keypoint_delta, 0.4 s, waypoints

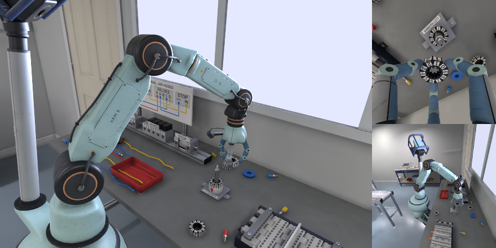R 184 503 813, 0 100 -1, 37 1 93, 48, tips 0 -31 146, 28 16 146, -29 16 146. Base. Camera 655, 1 40 92, 100 -2 0

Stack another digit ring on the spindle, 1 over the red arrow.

R469502503540501512457501487t500514495i478490491m522490491 B500500500
